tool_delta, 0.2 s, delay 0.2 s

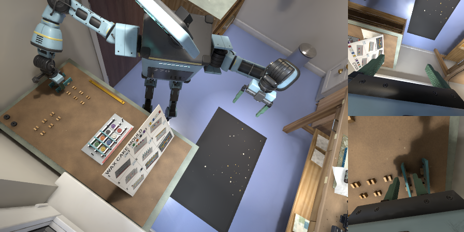R -516 1083 626, 1 100 -1, -84 1 54, 36. L 460 695 375, -17 94 -29, 86 0 -52, 110. Base. Camera 1974, 16 90 40, 98 -18 0

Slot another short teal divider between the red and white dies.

R500500507500500500500 L500500500 B500500500
